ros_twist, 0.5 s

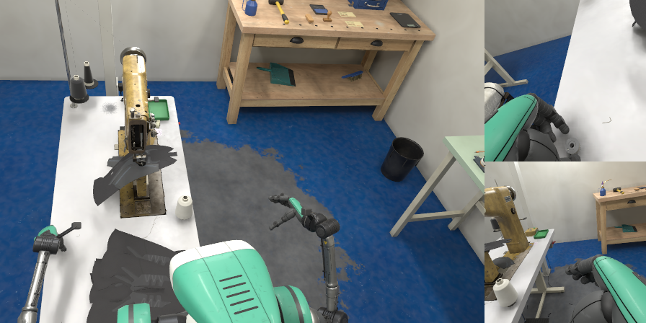R 493 -281 240, 26 71 -66, 97 -22 14, 96, tips 15 -12 123, 21 106 124, 4 106 125, -13 107 122, -28 104 102. L 576 454 21, 12 -22 -97, -88 -48 -1, 18, tips 15 -24 124, 15 -70 125, 6 -44 75, -10 -40 67, -21 -39 60. Base. Camera -309 190 1367, 66 -26 -71, -20 -97 16

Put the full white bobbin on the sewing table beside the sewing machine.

right_twist: {linear: {x: 0.000, y: 0.000, z: 0.000}, angular: {x: 0.00, y: 0.00, z: 0.00}}
right_gripper: {position: 0.096}
right_thumb: {thumb_x: 0.000, thumb_y: 0.000, thumb_z: 0.000}
right_index: {index_x: 0.000, index_y: 0.000, index_z: 0.000}
right_middle: {middle_x: 0.000, middle_y: 0.000, middle_z: 0.000}
right_ring: {ring_x: 0.000, ring_y: 0.000, ring_z: 0.000}
right_little: {little_x: 0.000, little_y: 0.000, little_z: 0.000}
left_twist: {linear: {x: 0.000, y: 0.000, z: -0.016}, angular: {x: 0.00, y: 0.00, z: 0.00}}
left_gripper: {position: 0.018}
left_thumb: {thumb_x: 0.000, thumb_y: 0.000, thumb_z: 0.000}
left_index: {index_x: 0.000, index_y: 0.000, index_z: 0.000}
left_middle: {middle_x: 0.000, middle_y: 0.000, middle_z: 0.000}
left_ring: {ring_x: 0.000, ring_y: 0.000, ring_z: 0.000}
left_little: {little_x: 0.000, little_y: 0.000, little_z: 0.000}
cmd_vel: {linear: {x: 0.000, y: 0.000}, angular: {z: 0.000}}
